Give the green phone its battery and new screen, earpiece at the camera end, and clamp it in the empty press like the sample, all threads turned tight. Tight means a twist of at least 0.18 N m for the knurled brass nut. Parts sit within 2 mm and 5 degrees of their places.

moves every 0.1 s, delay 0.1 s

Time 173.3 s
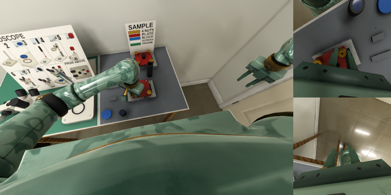C566 R624614319500600501566501425037e630570247 L482633310499600499417500555025e419585277

L498500500500555500500
L498500500500556500500
L498500500500556500500e501503498
L498500500500555500500
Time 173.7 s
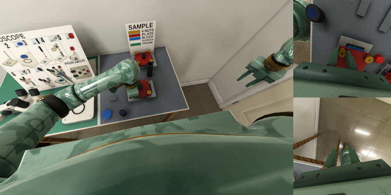C566 R624614319500600501566501425037e630570248 L482634310499600499486500599025e419586277

L497500501500555500500e501503497
L498500501500556500500
L498500501500556500500
L498500501500556500500e501503498
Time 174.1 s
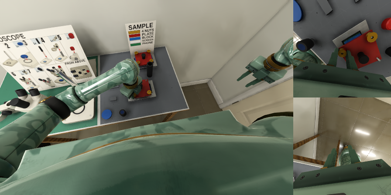C566 R624614319500600501566501425037e630570248 L482634310500600499571501570024e420588276

L498500502500556500500
L498500502501556500500
L498500502501555500500e501503497
L499500502500555499500
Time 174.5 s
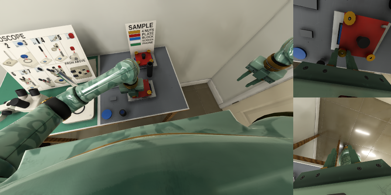C566 R624614319500600501566501425037e630570248 L482634310499600499600501504024e420588276

L499500502500556499500
L499500502501556499500e501503497
L499499502501555499500
L500499501500555499500e502504497
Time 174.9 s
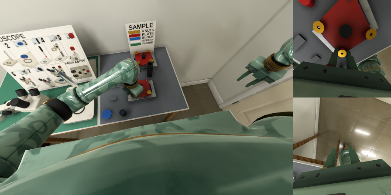C566 R624614319500600501566501425037e630570248 L482634310499600499569500428024e421590275

L500499501500555499500
L500499501500548499510
L500499501500509499509
L500499501500467500500e500500500
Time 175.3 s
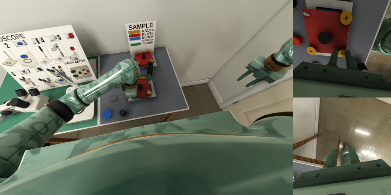C566 R624614319500600501566501425037e630570248 L482634310499600499498499400026e421590274

L500500500500448500500
L500500499500445500500
L499500499500445500500
L500500500500445500500e499499501
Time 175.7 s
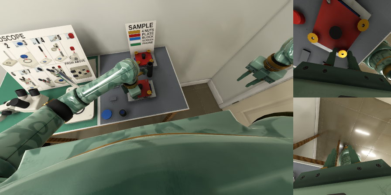C566 R624614319500600501566501425037e630570247 L482634310499600499558500418033e421590274

L500499500500445501500
L500499499500445501500e500499501
L500500499500444500500
L500500499500445500500
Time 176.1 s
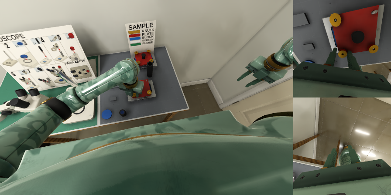C566 R624614319500600501566501425037e630570247 L482633310499600499599501488033e420589275

L500499500500444501500e499498502
L500499500500444500500
L500500500500444500500
L500500500500445501500e500497502
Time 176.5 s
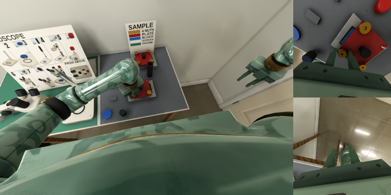C566 R624614319500600501566501425037e630570247 L482634310499600499575501566033e419588275

L500500500500444501500
L500500499500445500500
L499499500500445500500e499499501
L499499500500444500500
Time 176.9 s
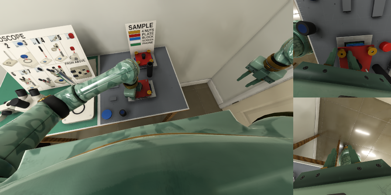C566 R624614319500600501566501425037e630570247 L482634310499600499501501600033e419587276

L500500499500444500500
L500500499500445500500e499498502
L500499500500444500500
L500499500500445500500
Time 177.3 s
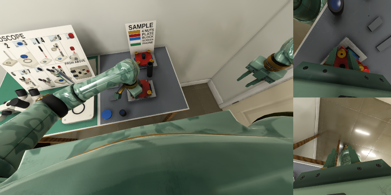C566 R624614319500600501566501425037e630570247 L482634310499600500426500568033e418586277

L500500500499444500500e500498501
L500500499499445500500
L500499499500444501500
L500499500500444501500e499499501
